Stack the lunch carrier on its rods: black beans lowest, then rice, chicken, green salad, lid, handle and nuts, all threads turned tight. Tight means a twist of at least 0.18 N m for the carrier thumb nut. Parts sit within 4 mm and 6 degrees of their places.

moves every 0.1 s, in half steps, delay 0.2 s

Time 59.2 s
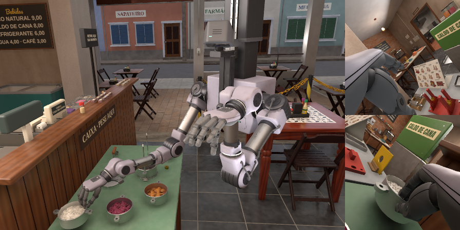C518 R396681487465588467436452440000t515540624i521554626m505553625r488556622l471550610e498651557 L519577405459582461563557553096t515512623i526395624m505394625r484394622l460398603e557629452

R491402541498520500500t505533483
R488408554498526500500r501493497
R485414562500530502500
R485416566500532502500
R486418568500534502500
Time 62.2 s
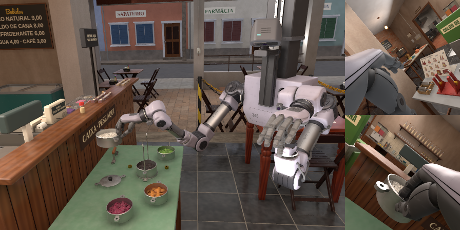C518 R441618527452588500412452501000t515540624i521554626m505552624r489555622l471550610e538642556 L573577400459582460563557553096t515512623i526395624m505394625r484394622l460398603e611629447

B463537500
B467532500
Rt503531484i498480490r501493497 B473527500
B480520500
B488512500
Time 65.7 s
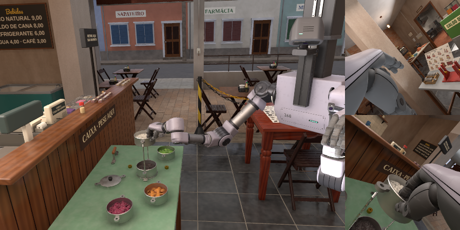C518 R465643571464588532433452557000t515540624i521554625m505552624r489554621l471550610e567644575 L605577397459582461563557553096t515512623i526395624m505394625r484394622l460398603e643629444

hold
hold
R500500500500498502500
R500504502500496502500
R500508502
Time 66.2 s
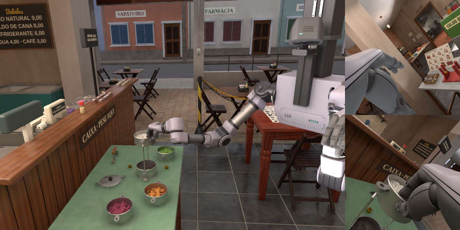C518 R465643571465588532433452557000t515540624i521554625m505552624r489554621l471550610e567644574 L605577397459582461563557553096t515512623i526395624m505394625r484394622l460398603e643629444

R500508502500498500500
R500506500
R500506500500498502500
R500508500
R500510500
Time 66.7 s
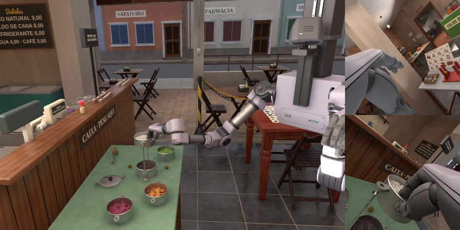C518 R465645571464588531432453556000t515540624i521554625m505552624r489554621l471550610e567645576 L605577397459582461563557553096t515512623i526395624m505394625r484394622l460398603e643629444

R498508500
R500506500
R500502500
hold
hold
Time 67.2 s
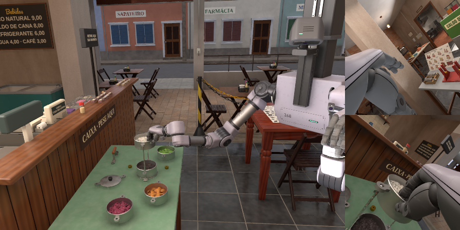C518 R465648571464588530432453556000t515540624i521554625m505552624r489554621l471550610e568646577 L605577397459582461563557553096t515512623i526395624m505394625r484394622l460398603e643629444

R500498500500502500500
R500500498
R500508498
R498512500
R500508500
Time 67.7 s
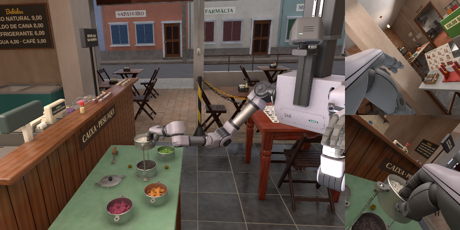C518 R465648571464588530432453556000t515540624i521554625m505552624r489554621l471550610e568646576 L605577397459582461563557553096t515512623i526395624m505394625r484394622l460398603e643629444

R500500500
hold
hold
R500524502502500500500
R500552502
R500576500
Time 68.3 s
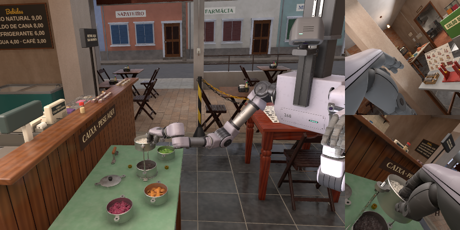C518 R465651571464588530432453556000t515540624i521554625m505552624r489554621l471550610e569647576 L605577397459582461563557553096t515512623i526395624m505394625r484394622l460398603e643629444

R500586500500500500500
R500584500
R500576500500500500500
R500554502
R500530500
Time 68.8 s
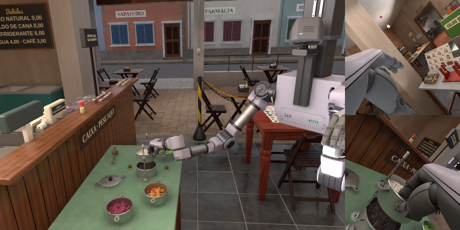C518 R465671571465589530432454556000t515540624i521554625m505552624r489554621l471550610e573650576 L605577397459582461563557553096t515512623i526395624m505394625r484394622l460398603e643629444

R498518500
R498514500
R500508500
hold
hold
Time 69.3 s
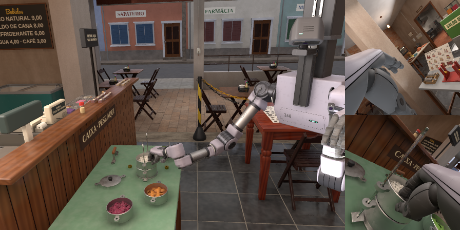C518 R465681572465589530432454556000t515540624i521554625m505552624r489554621l471550610e574651575 L605577397459582461563557553096t515512623i526395624m505394625r484394622l460398603e643629444

R500502500500498498500t501516494i499489495m500497498r500497498
Rt500499500i500499500m500499500r500499500
Ri500501500m500501500r500501500l500501500
hold
Rt499500500m500501500r500501500l500502500
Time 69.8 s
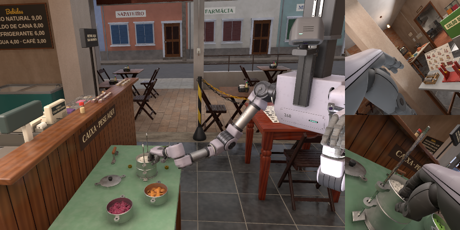C518 R465681571466589530431455556001t516538624i521556626m505553624r489555621l471550610e574651575 L605577397459582461563557553096t515512623i526395624m505394625r484394622l460398603e643629444

Rt500499500i500500499m500501500r500501500l500502500
Rt500495500i500504500m500505500r500505500l499505500
R500496500t500490500i501509499m500510500r499509500l498509500
R503476494500498500500t500487500i501512500m500514501r499509500l497516500
R506456485500494500500t500492500i501508500m500510501r499507500l497514500
R520454462500482502500i500503500
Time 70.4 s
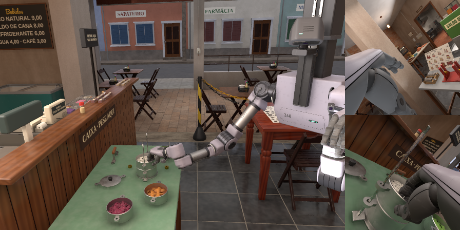C518 R465680571466589530430455556015t515532624i522562625m505561624r488562621l470558609e575651575 L605577397459582461563557553096t515512623i526395624m505394625r484394622l460398603e643629444

R533464440500470502500m500501500r500502500
R540482427500464500500
R538494427500464500500l500499500
R538498427500462502500
R538500429498464502500
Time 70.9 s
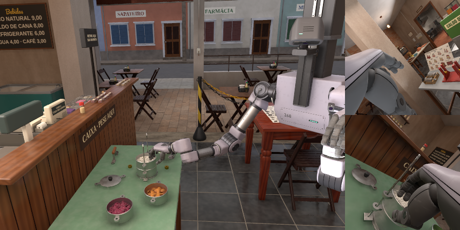C518 R471671559460589523421454541027t515526624i522568625m505568625r487568621l467569609e581655576 L605577397459582461563557554096t515512623i526395624m505394625r484394622l460398603e643629444

R538502427498464502500
R538502427498462500500
R538504427498462500500
R536510429498464502500
R533532436498468500500
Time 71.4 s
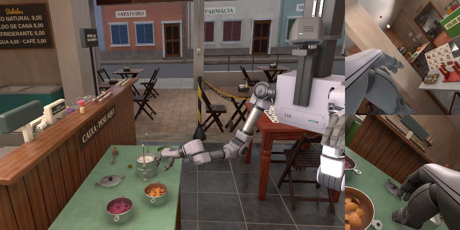C518 R482671536453588505412453508027t515526624i522568625m505568625r487568621l467568609e594661573 L605577397459582460563557553096t515512623i526395624m505394625r484394622l460398603e643629444

R530552444498472500500
R518556468500482500500
R507546489
R500526500
R498508500498500500500
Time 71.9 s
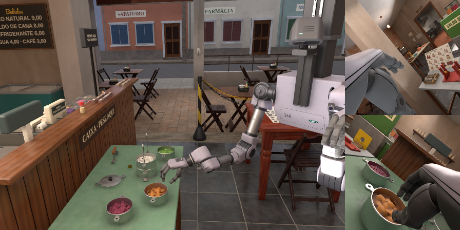C518 R489682522453588494413452487027t515526624i522568625m505568625r487568621l467568609e601664570 L605577397459582460563557553096t515512623i526395624m505394625r484394622l460398603e643629444

hold
R500500500
R500502502
R500516502
R498530500
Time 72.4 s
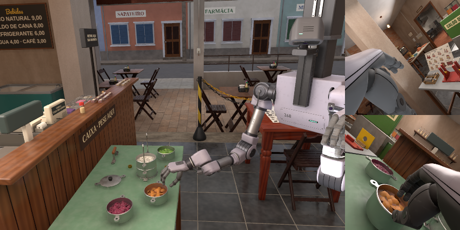C518 R489684522453588493413452488027t515526624i522568625m505568625r487568621l467568609e602664571 L605577397459582461563557553096t515512623i526395624m505394625r484394622l460398603e643629444

R500534500
R500532500500500502500
R500530500
R500524500
R500514500
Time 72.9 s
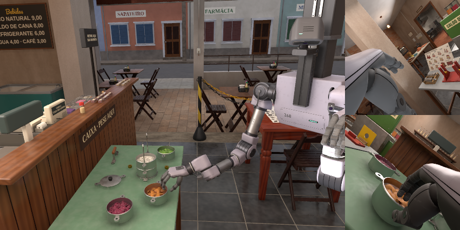C518 R489693522452587493413451488027t515526624i522568625m505568625r487568621l467568609e602664571 L605577397459582461563557554096t515512623i526395624m505394625r484394622l460398603e643629444

hold
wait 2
Rt500503500i500498500m500497500r500497500l501496500
Rt500504500i500496500m500495500r500495500l501495500
Rl501495500
Rt500504500i500496500m500495500r500495500l501495500
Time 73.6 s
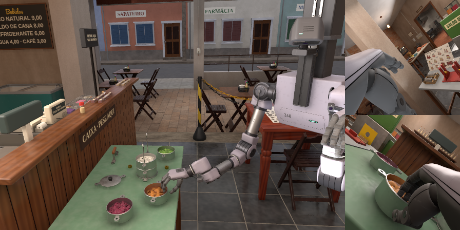C518 R489694522452587493413451488025t515527624i522567625m505567625r488566621l468566609e602664571 L605577397459582461563557553096t515512623i526395624m505394625r484394622l460398603e643629444

Ri500496500m500495500r500495500l501495500
Rt500503500i500496500m500495500r500495500l501494500
Rt500503500i500496500m500495500r500495500l501494500
Rt500504500i500496500m500495500r500501500l501494500
Ri500496500m500495500r500501500l501495500
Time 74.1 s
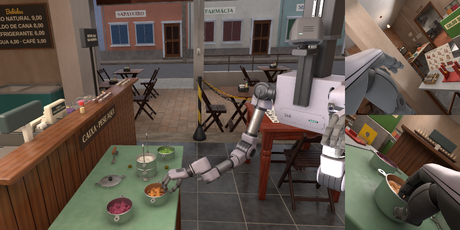C518 R489694522452587493414451487012t515532624i522560625m505559625r488559622l470558610e602664571 L605577397459582461563557553096t515512623i526395624m505394625r484394622l460398603e643629444

Rt499504500i500496500m500495500
Rt499504500i500496500m500496500
Rt500504500i500495500m500497500
Rt501500500i500498500m500499499r500499500l500499500
R500500500t502513495i500494497m500496497r500498499l501497500
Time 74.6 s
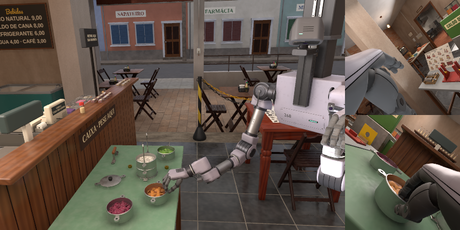C518 R489694522452587493413451487001t515537624i521554626m505552626r488560622l471552610e602664571 L605577397459582461563557553096t515512623i526395624m505394625r484394622l460398603e643629444

Rt503526488i499487493m500492495r500496498
Rt504534482i499483491m500490494r500495498
R500484500t504532483
R498460500m500489495
R498432498t505530484
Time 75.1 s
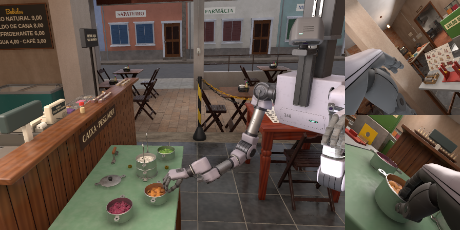C518 R489693522452588493413452487000t515541623i521553624m505552625r488559621l472549610e602664571 L605577397459582461563557553096t515512623i526395624m505394625r484394622l460398603e643629444

R495406494i499482492
R493390491500498502500
R490390487500494500500
R486392483500492500500
R484392480500492502500
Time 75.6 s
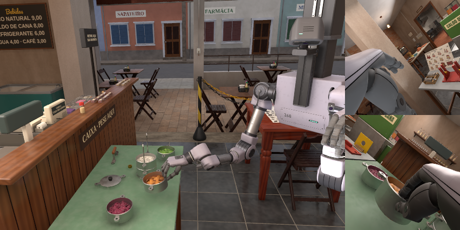C518 R488669520453588492413452486000t515541623i521554625m505551625r488558621l472549610e598662568 L605577397459582461563557553096t515512623i526395624m505394625r484394622l460398603e643629444

R481394476500490502500
R481394474500490502500
R479400474500490502500
R481400474500490502500
R483412476500490502500
